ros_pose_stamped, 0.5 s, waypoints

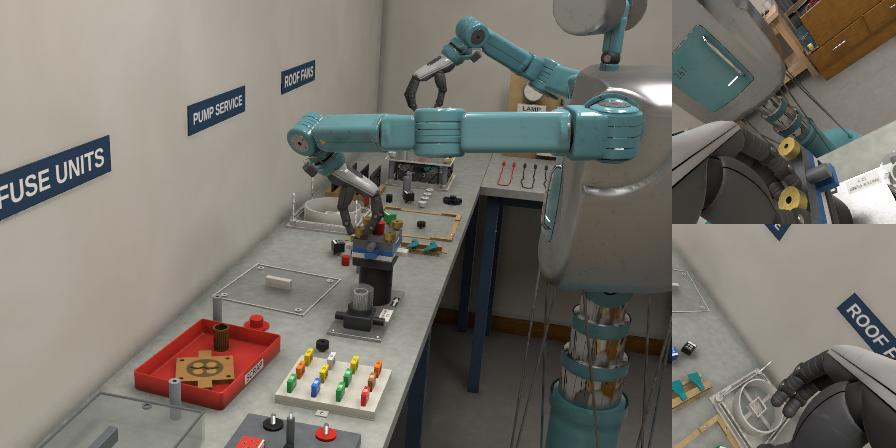R 473 -340 345, 0 0 -100, 97 26 0, 36, tips 14 21 124, 24 72 125, 6 73 125. L 517 199 179, -2 -1 -100, 94 33 -2, 17, tips 16 -30 124, 25 -62 126, 6 -63 124. Base. Camera 190 1695 699, 23 -92 -32, -97 -26 4
right_pose: {position: {x: 0.4734, y: -0.3397, z: 0.3445}, orientation: {x: 0.609, y: 0.793, z: 0.000, w: 0.003}}
right_gripper: {position: 0.0361}
right_thumb: {thumb_x: 0.0145, thumb_y: 0.0215, thumb_z: 0.1241}
right_index: {index_x: 0.0238, index_y: 0.0725, index_z: 0.1251}
right_middle: {middle_x: 0.0063, middle_y: 0.0727, middle_z: 0.1253}
left_pose: {position: {x: 0.5171, y: 0.1992, z: 0.1787}, orientation: {x: -0.577, y: -0.816, z: 0.011, w: 0.004}}
left_gripper: {position: 0.0172}
left_thumb: {thumb_x: 0.0165, thumb_y: -0.0302, thumb_z: 0.1242}
left_index: {index_x: 0.0246, index_y: -0.0621, index_z: 0.1255}
left_middle: {middle_x: 0.0059, middle_y: -0.0628, middle_z: 0.1245}
base: {forward: 0.0000, left: 0.0000, turn_left: 0.000}

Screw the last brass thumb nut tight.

right_pose: {position: {x: 0.4730, y: -0.3391, z: 0.3450}, orientation: {x: 0.609, y: 0.793, z: 0.001, w: 0.003}}
right_gripper: {position: 0.0360}
right_thumb: {thumb_x: 0.0146, thumb_y: 0.0212, thumb_z: 0.1241}
right_middle: {middle_x: 0.0063, middle_y: 0.0728, middle_z: 0.1253}
left_pose: {position: {x: 0.5173, y: 0.1995, z: 0.1787}, orientation: {x: -0.599, y: -0.801, z: 0.001, w: 0.005}}
left_gripper: {position: 0.0270}
left_thumb: {thumb_x: 0.0155, thumb_y: -0.0246, thumb_z: 0.1244}
left_index: {index_x: 0.0246, index_y: -0.0677, index_z: 0.1255}
left_middle: {middle_x: 0.0059, middle_y: -0.0678, middle_z: 0.1245}
base: {forward: 0.0000, left: -0.0001, turn_left: -0.001}
